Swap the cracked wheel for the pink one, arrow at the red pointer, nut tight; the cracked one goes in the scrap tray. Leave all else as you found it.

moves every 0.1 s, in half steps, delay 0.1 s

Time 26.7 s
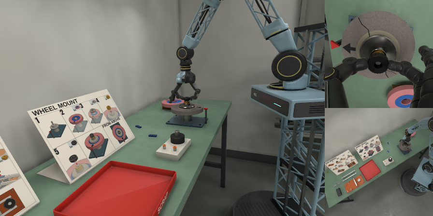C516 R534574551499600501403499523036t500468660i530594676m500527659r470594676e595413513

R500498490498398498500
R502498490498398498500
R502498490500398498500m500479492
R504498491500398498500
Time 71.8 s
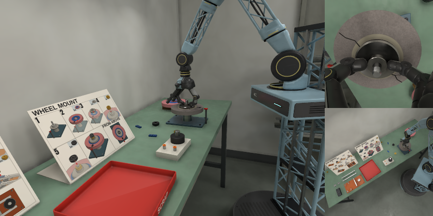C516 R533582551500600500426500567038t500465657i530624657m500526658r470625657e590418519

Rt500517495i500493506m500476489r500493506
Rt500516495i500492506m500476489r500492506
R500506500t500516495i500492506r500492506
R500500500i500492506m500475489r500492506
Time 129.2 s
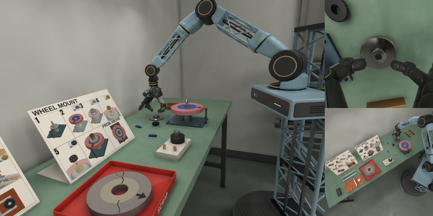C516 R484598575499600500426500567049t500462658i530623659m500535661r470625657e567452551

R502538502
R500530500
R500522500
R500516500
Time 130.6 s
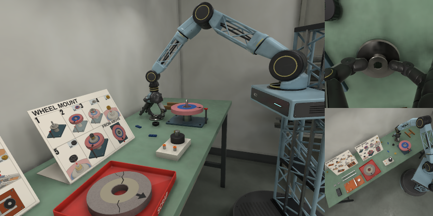C516 R484607575499600500426499567041t500466657i530622660m500530659r470624657e564457552

Rm500496501
Rm500496501
Rm500496501
Rt500502500i500502498m500496499r500499501
Rt500509498i500499501m500487494r500494505
Rt500515495i500496504m500478489r500493506
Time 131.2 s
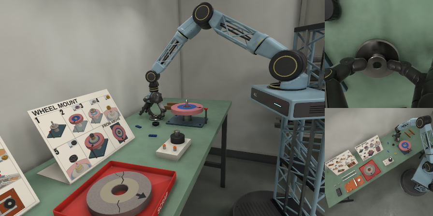C516 R484607576499600500426499567038t500464657i530622660m500526659r470624657e564457552

Rt500516495i500493506m500476488r500492506
Rt500516494i500491507m500474487r500492506
Rt500516494i500492506r500492506
Ri500493505r500492505
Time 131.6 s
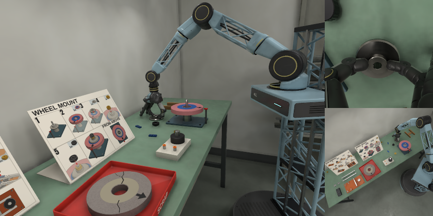C516 R484607575500600500426500567034t500467657i530615665m500525658r470616664e564458552

Rr500492505
R502498498i500497502r500492505
R502488498i500497502r500492505
R502476500r500492505
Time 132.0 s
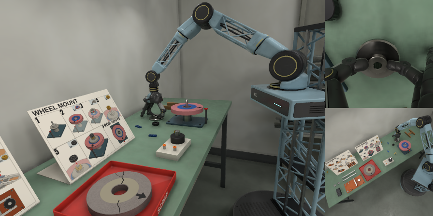C516 R484607575499600500426500567034t500468657i530609670m500525659r470607670e564457552

R500466500m500474486r500492504
R500450500e517476496
R498428500e524466493
R500406500r500497501e531456489
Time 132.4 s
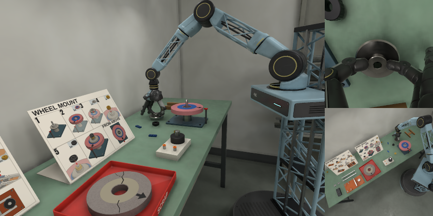C516 R484602575500600500426500567034t500467657i530607671m500525660r470598675e566454551

R500390500e537446482
R505384497e540444478
R512382494e543442475
R532392485e551438473
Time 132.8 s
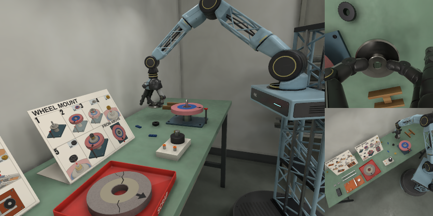C516 R484582575499600500426499567034t500467657i530607671m500525660r470595676e573444548

R558412472
R583438461
R597466452
R604486450498500498500
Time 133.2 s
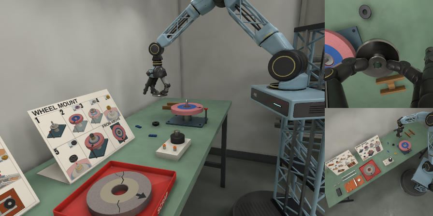C516 R495564570499600501425499567034t500467657i530607671m500525660r470595676e586430541

R604494448
R604496450
R604496448e562456463
R597498452
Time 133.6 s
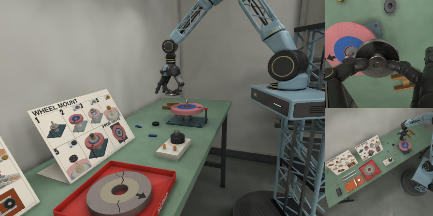C516 R516563560499600501426499567034t500467657i530607671m500525660r470595676e599418532

R583500461
R558508472
R530520484
R509520496
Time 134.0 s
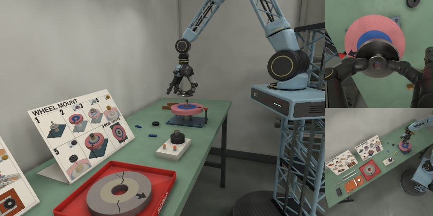C516 R532564551499600501425499567034t500467657i530607671m500524660r470595676e608412525

R502510500
hold
hold
hold
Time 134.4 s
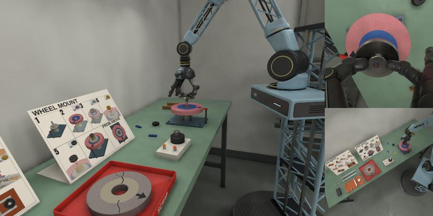C516 R534568551500600500425500567034t500467657i530607671m500524660r470595676e607412526

hold
R500500500
R500506500
R498510502
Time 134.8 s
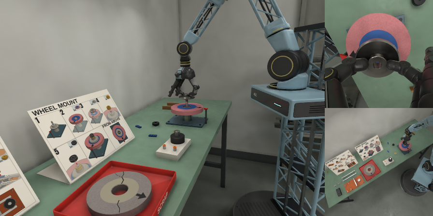C516 R534568551500600500426500567034t500467657i530607671m500524660r470595676e607413526

R498508502
R500506500
R500506500
R500504500
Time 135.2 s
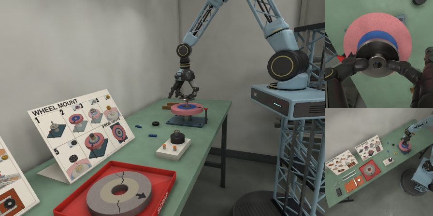C516 R533570551500600500425500567034t500467657i530607671m500524660r470595676e605414528

hold
hold
hold
R500506500
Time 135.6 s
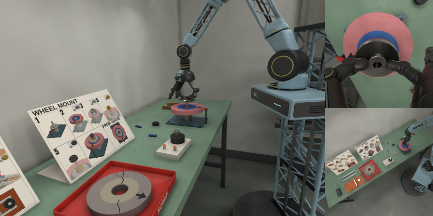C516 R533572551500600500425500567034t500467658i530607671m500524660r470595676e605414528

R500516500
R498522500
R500522500
R500522502
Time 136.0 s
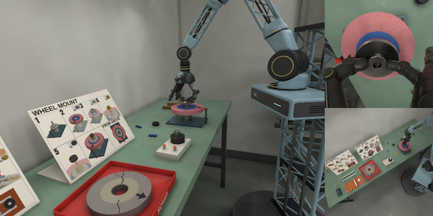C516 R533575551500600500426500567034t500467658i530607671m500524660r470595676e602416529

R500522502
R500520502
R500518502
R500510502
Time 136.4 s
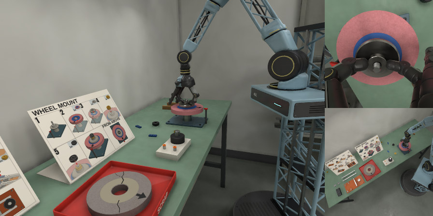C516 R533580551500600500426500567034t500467658i530607671m500524660r470595676e599418532

hold
hold
R500496500500500500500
hold
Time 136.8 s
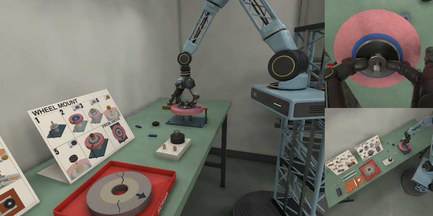C516 R533582551499600501426499567034t500467658i530607671m500524660r470597675e598418532

hold
hold
R500496500500500500500
hold
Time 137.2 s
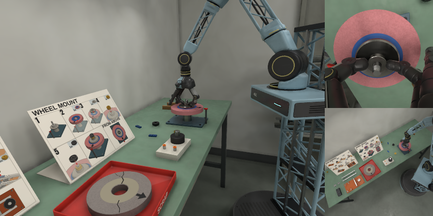C516 R533582551499600501426499567034t500467658i530607671m500524660r470596675e598418531

hold
hold
Rt500516494m500475487
R500500500t500508497m500487495r500499500
R500500502498500498500t500499500m500499500r500500501
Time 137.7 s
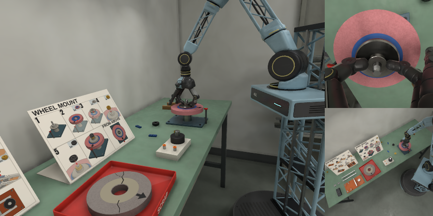C516 R533582551499600501426498567034t500467658i530607671m500524660r470596675e598418531

R500500502497500497500m500500499r500500501
Rm500500499r500499500
Rt500500499m500501499r500501499
R500500500t500499500m500501500r500499500
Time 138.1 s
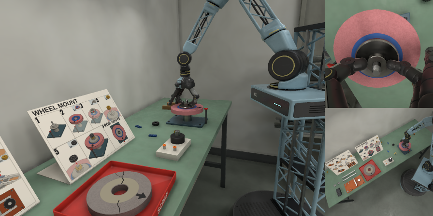C516 R533582551500600500426500567038t500464658i530607671m500525660r470598675e598419532

Rt500496500i500502498m500506500r500502499
Rt500494504i500510493m500510501r500507496
Rm500508501r500521487
Rt500499502i500512491r500520487
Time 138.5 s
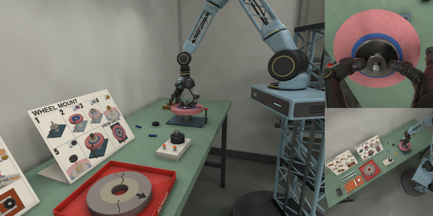C516 R533582551500600500426500567045t500462659i530609670m500530660r470600674e598419532

Ri500508494r500518488
Rr500509493
Ri500505496r500506495
R502504500i500505496
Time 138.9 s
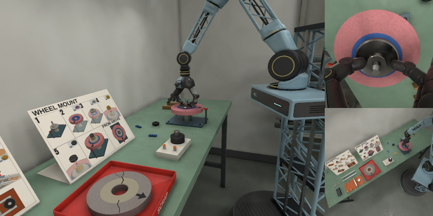C516 R533581551500600500426500567050t500461660i530620661m500535661r470622659e598419532

hold
hold
R500494500t500499500
R500482500t500500499
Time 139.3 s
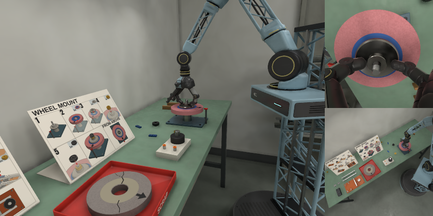C516 R533581551500600500426500567050t500462660i530624657m500535661r470624657e598419532

R500466498t500500501
R502452498t500501500
R496440489t500502499
R487434475
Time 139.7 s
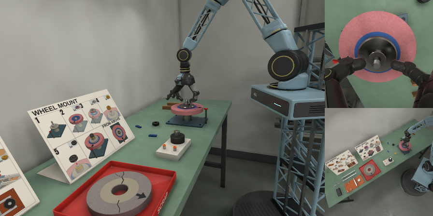C516 R533575551500600500426500567050t500461660i530625657m500535661r470624657e602416529

R475448447500500500500t500501499
R465474420
R457494402
R454500397e471502475
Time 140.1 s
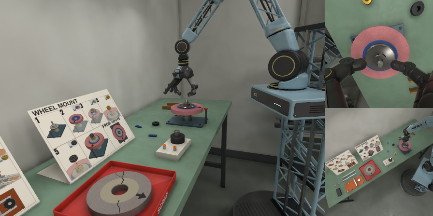C516 R529565541500600500426499567049t500463659i530625657m500535661r470624657e605411521

R456504398e468506478
R457510400e462510477
R459530409e451518481
R463554420e435528489
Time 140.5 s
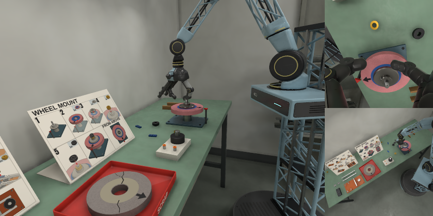C516 R520566520500600500426500567049t500463659i530625657m500535661r470624657e598412515

R476582443e424538501
R486598470e420544509
R496604489e422550511
R500602498e426552508
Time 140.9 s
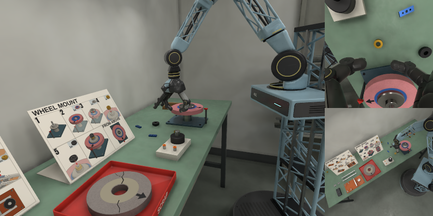C516 R514581508501600500426500567049t500463659i530625657m500535661r470624657e583420514

R502586500e439544505
R502562500e455534500
R502536502e476518499
Re490508498
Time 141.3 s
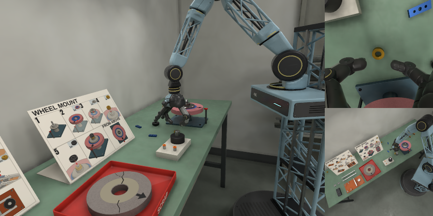C516 R514599507501600500426501567049t500463659i530625657m500535661r470624657e570429516

hold
hold
hold
R500502500
